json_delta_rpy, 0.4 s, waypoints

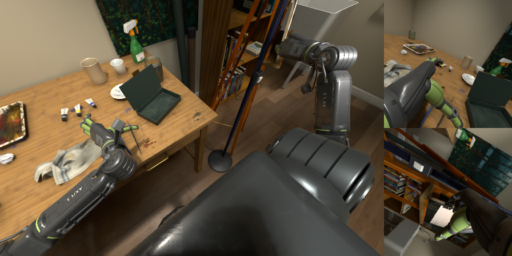R 325 -716 254, 38 -89 -26, 91 41 -7, 67, tips 15 -11 123, 15 99 126, 6 43 74, -10 40 66, -22 39 59. L 522 -20 119, 71 -53 -47, -67 -71 -21, 96, tips 15 36 106, 21 -130 107, 4 -131 108, -13 -131 104, -30 -124 85. Camera 80 -46 542, 47 -35 -81, -60 -80 0

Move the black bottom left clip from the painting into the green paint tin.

{"right": {"position": {"x": 7.2, "y": -2.5, "z": 2.2}, "rotation": {"roll": -1.5, "pitch": 4.7, "yaw": 2.5}, "grip": 0.44, "thumb": {"thumb_x": 0.1, "thumb_y": 22.4, "thumb_z": 3.8}, "index": {"index_x": 0.0, "index_y": -17.7, "index_z": 1.9}, "middle": {"middle_x": 0.0, "middle_y": 0.0, "middle_z": -3.0}, "ring": {"ring_x": 0.0, "ring_y": 0.0, "ring_z": -3.0}, "little": {"little_x": 1.0, "little_y": 0.0, "little_z": -2.0}}, "left": {"position": {"x": -0.4, "y": -0.5, "z": 0.2}, "thumb": {"thumb_x": -0.6, "thumb_y": 0.1, "thumb_z": 0.0}, "index": {"index_x": -0.1, "index_y": 0.0, "index_z": 0.0}, "middle": {"middle_x": -0.1, "middle_y": -0.6, "middle_z": -0.7}, "ring": {"ring_x": 0.1, "ring_y": 0.0, "ring_z": -0.1}, "little": {"little_x": -0.1, "little_y": -0.8, "little_z": -0.7}}}
